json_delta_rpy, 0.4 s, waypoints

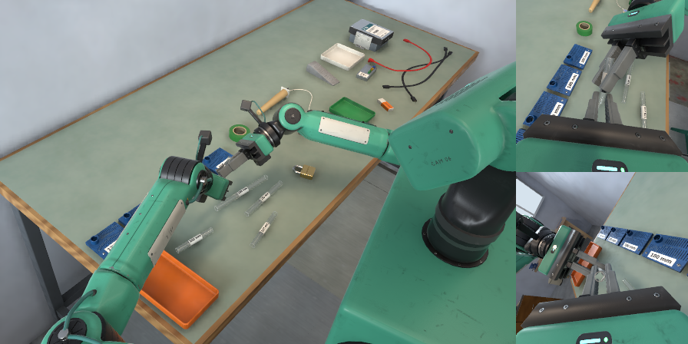R 523 -281 113, 40 83 -40, 57 -56 -60, 13. L 520 -254 94, -1 -71 -71, -100 0 1, 13. Camera 143 459 900, 27 -68 -68, -89 -45 10

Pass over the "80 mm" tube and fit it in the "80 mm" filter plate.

{"right": {"position": {"x": 0.0, "y": 0.4, "z": -0.3}, "grip": 0.00}, "left": {"position": {"x": -0.2, "y": -1.0, "z": -0.1}, "grip": 0.36}}
